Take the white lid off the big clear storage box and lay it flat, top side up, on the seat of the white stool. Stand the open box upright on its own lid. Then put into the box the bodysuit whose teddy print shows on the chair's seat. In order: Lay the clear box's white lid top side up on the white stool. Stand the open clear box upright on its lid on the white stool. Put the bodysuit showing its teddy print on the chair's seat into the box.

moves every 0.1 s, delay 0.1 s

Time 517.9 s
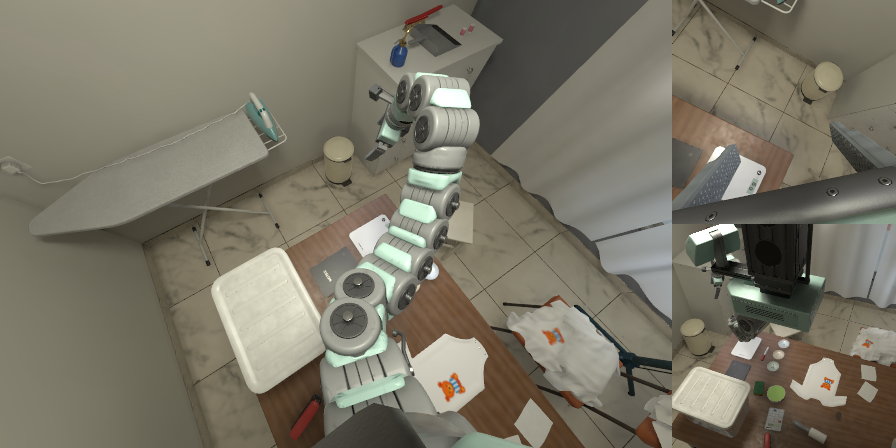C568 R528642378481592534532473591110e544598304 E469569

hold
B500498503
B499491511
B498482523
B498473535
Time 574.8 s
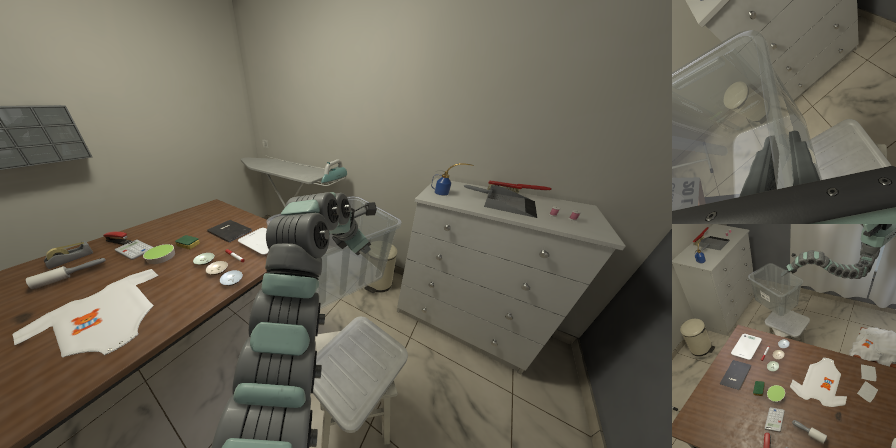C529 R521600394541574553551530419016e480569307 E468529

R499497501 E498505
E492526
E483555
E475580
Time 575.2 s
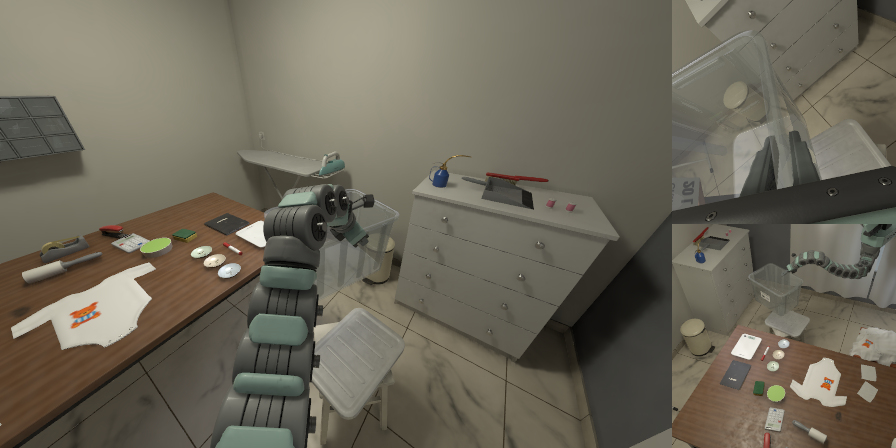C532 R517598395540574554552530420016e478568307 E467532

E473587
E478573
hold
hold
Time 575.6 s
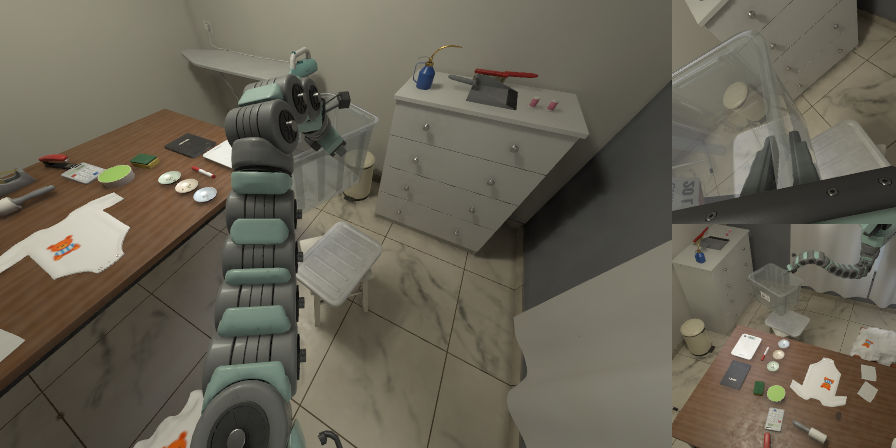C552 R499592400534574558561530426016e470561308 E461552

hold
hold
hold
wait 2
R495500497503502503500
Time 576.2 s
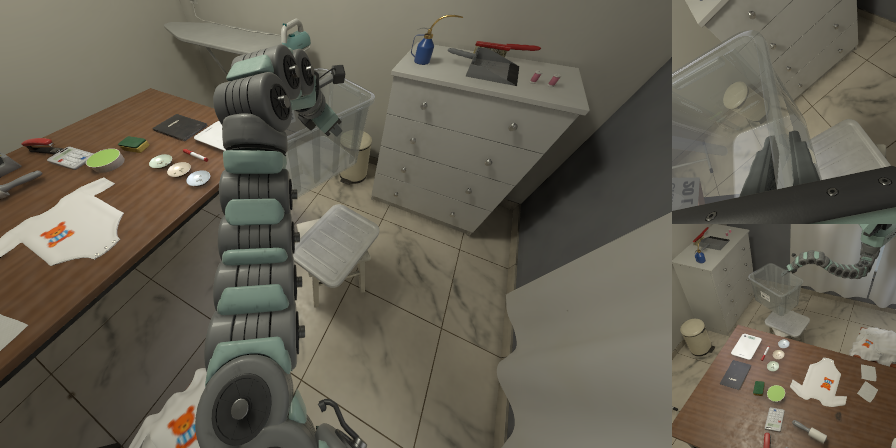C554 R497591400533574558562530427016e469560309 E460554

R491505493502504503500
R485515488502506502500
R482525486501507502500
R482536487501505503500
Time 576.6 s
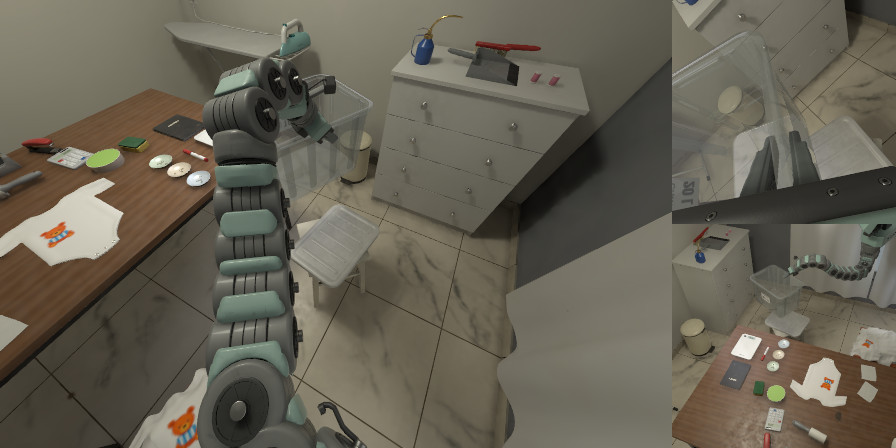C554 R493596396538574556556530422016e466565307 E460554

R487545491501503503500e495534491
R496549496502500502500e504536489
R503550499502497502500
R511547501502494503500
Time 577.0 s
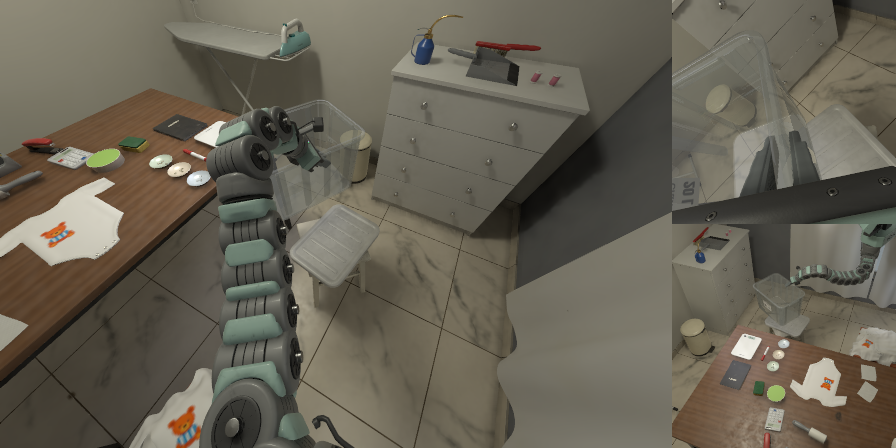C554 R489616393540574554553529421016e463580303 E460554

R517542502502494502500
R517532503502495502500e532530499
R516523501501496502500e535526503
R512517501503497503500e538524502
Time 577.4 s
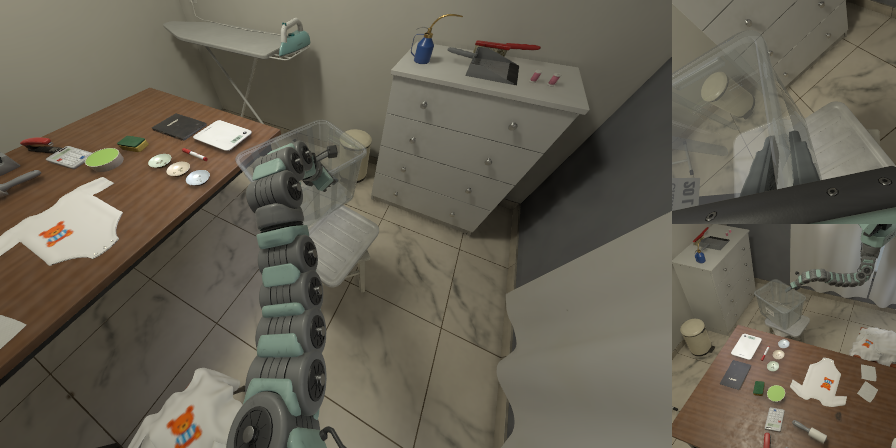C554 R496633393535575556560528425016e475594300 E460554

R512518501504496503500e541524499
R516521498503495503500e544524499
R522524495502494503500e555528498
R529527493503494503500e563530495
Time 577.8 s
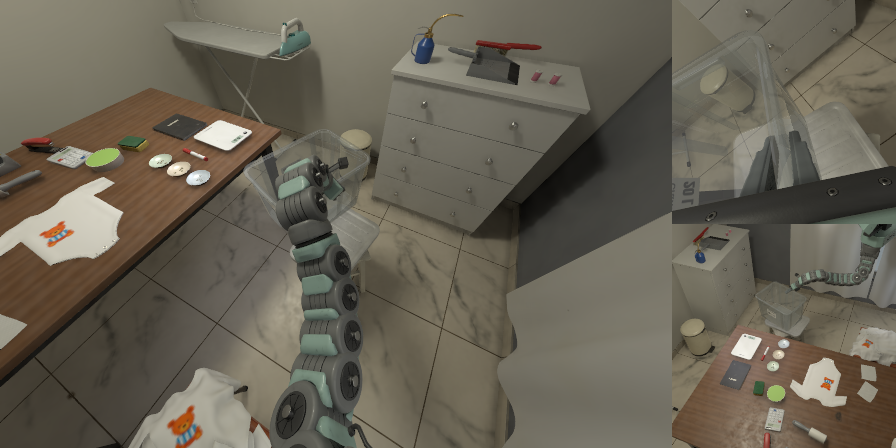C554 R501641392531575559565528429016e491605301 E460554

R535531489503494502500e564528489
R536530486502494502500
R535530485502494503500
R536530485501494503500
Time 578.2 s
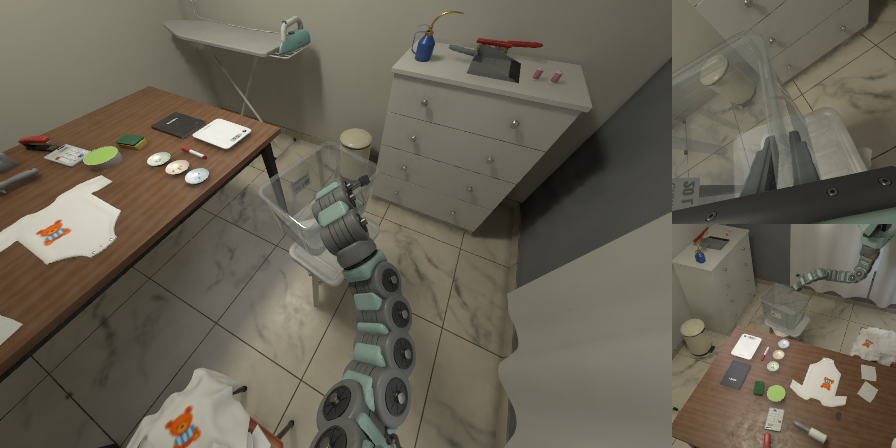C554 R515653387525574563572529437016e518614296 E460554

R531530487501496503500
R522528492501498503500
R511527496501499503500
R502525499
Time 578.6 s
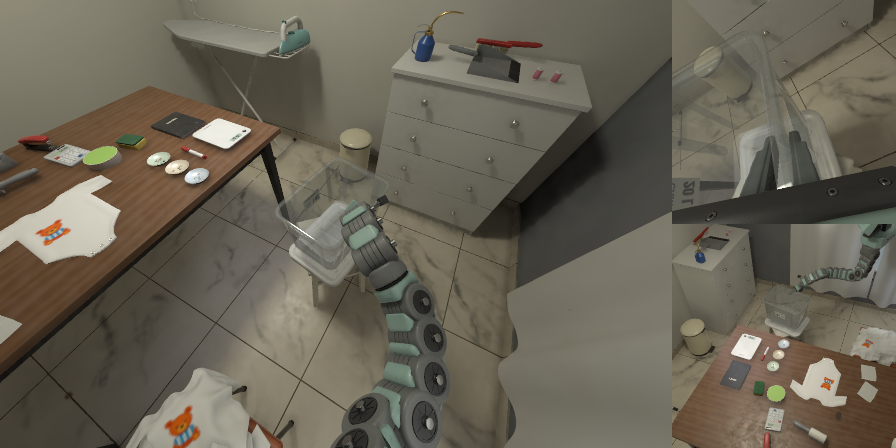C554 R527667382521574564576529442016e535622287 E460554

R500522500
R499517502
R499512503
R499508502
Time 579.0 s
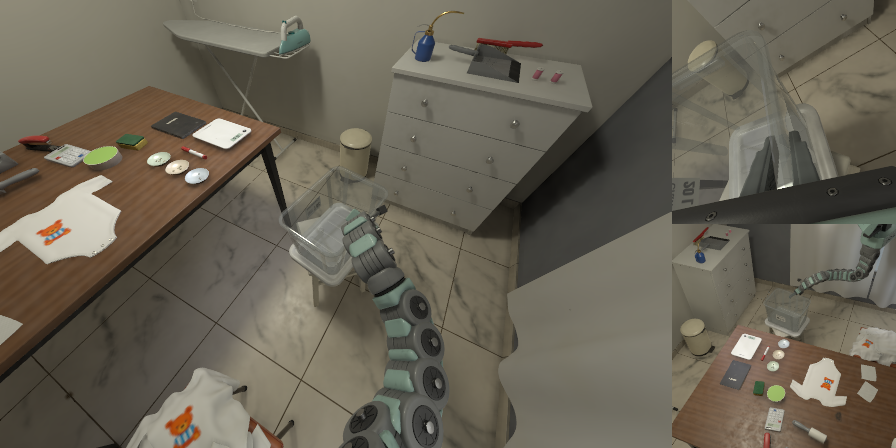C554 R527677381521574564576529442016e536628285 E460554

R499506500e489522500
R498503501e490521500
Re494512500
R499500501
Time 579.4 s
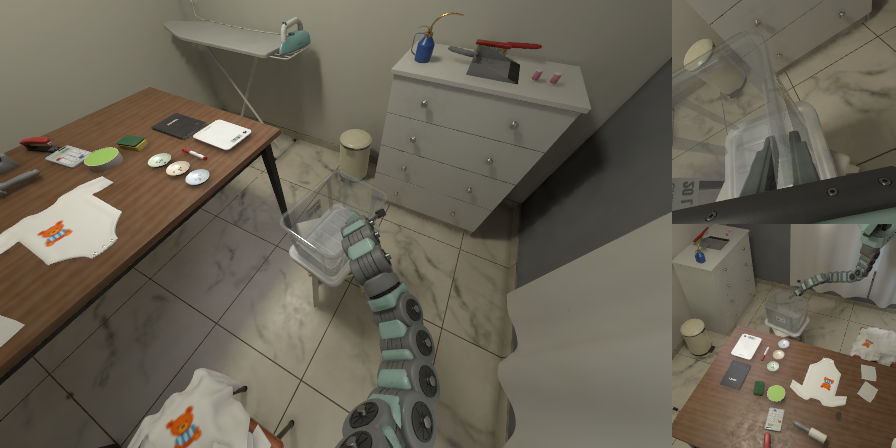C554 R527682382521574563576528442016e533636285 E460554

hold
hold
hold
R499501501499500500534
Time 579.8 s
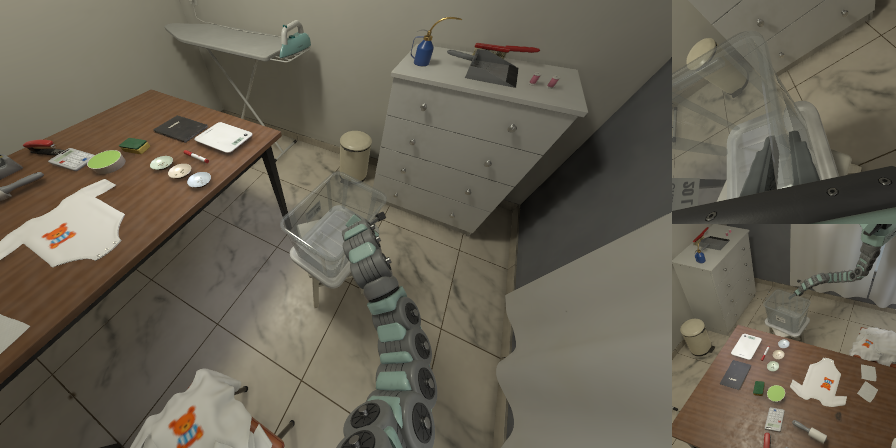C554 R527684381520574564576529442016e533639284 E460554

hold
hold
hold
hold
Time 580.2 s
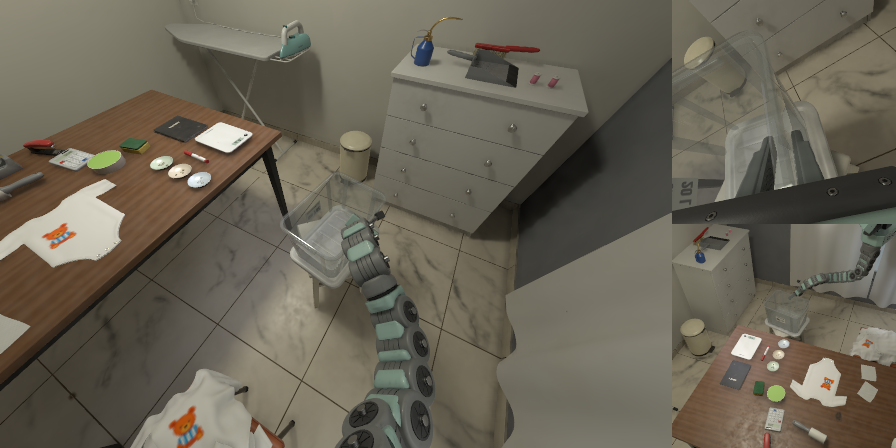C554 R527684382521575563577528442025e532638285 E460554

hold
hold
hold
R500499499500500500510
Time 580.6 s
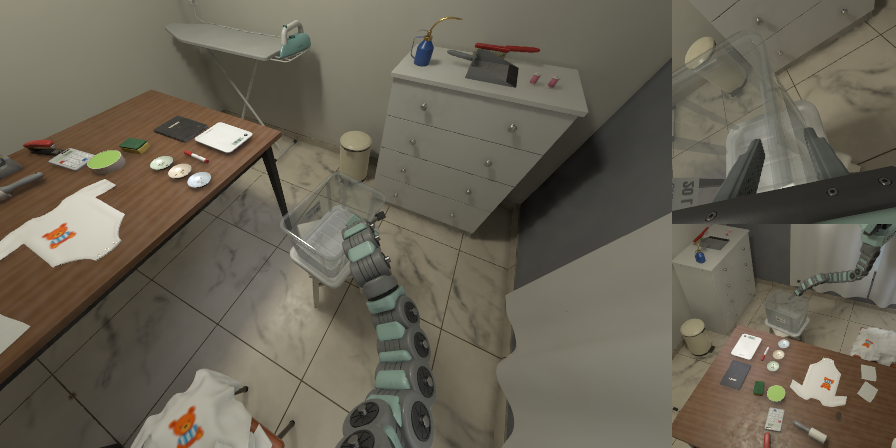C554 R527684382520575563576529442050e532639284 E460554

R500497498
R499493495
R497487492
R495482488
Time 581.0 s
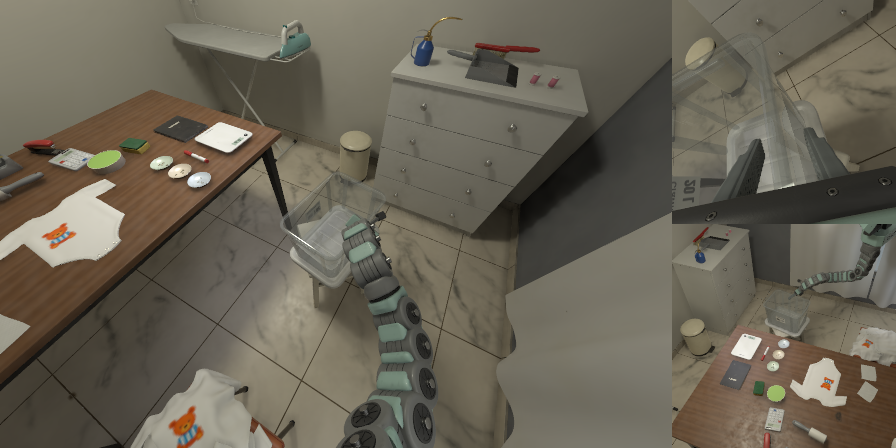C554 R527682380520575563576529442050e533638284 E460554

R496477485
R495472484499500500540
R496467486499500499540
R495464489499500500535
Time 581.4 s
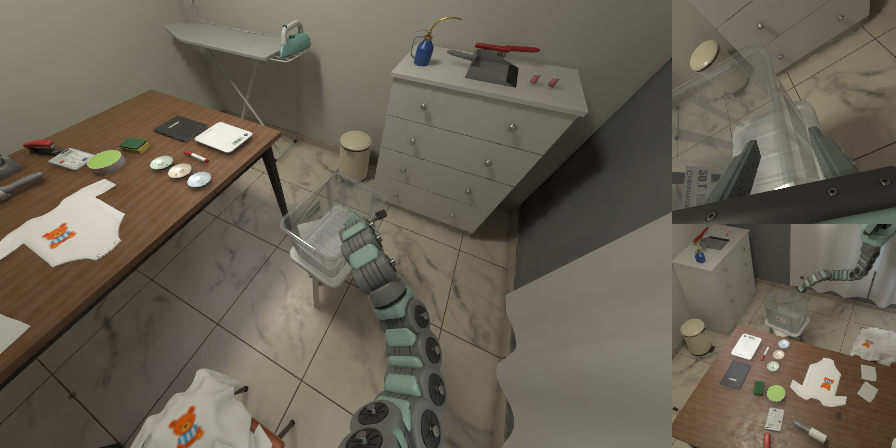C554 R525672374520575563577528442065e536634282 E460554

R497467492
R498470495
R500477497
R500484499
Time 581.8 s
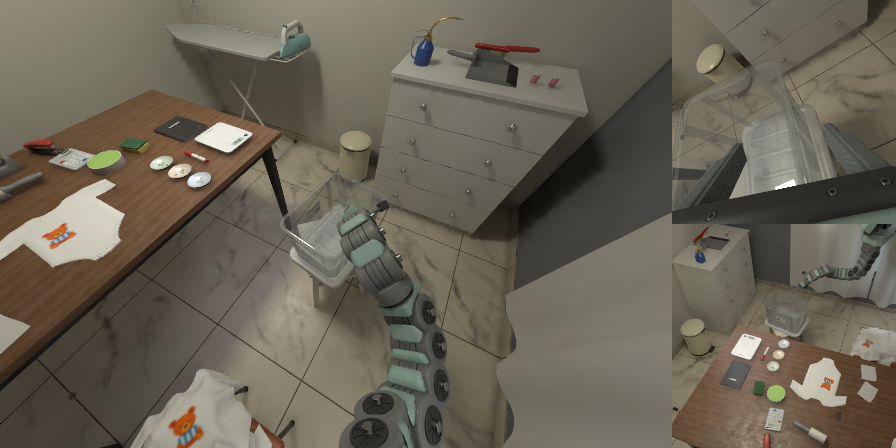C554 R523658371520575563576528442095e538627284 E460554

R500493499
Re501496501
hold
hold
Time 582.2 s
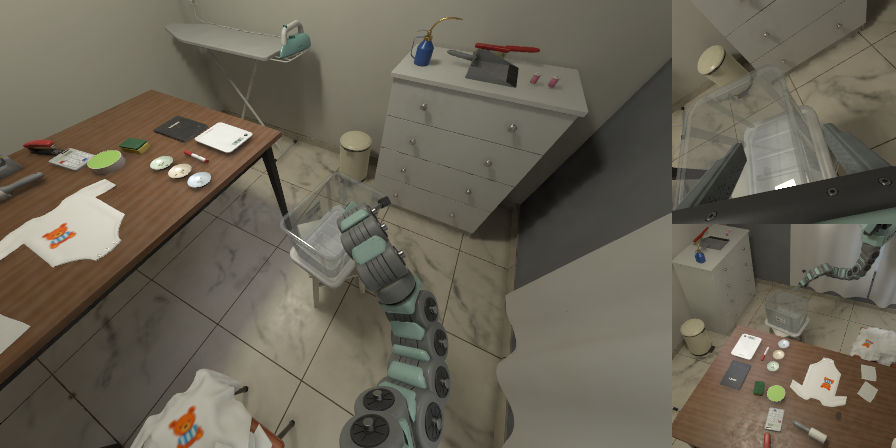C554 R524655370520575563576528442095e538624285 E460554

hold
B500500503
B499500512
B497499523
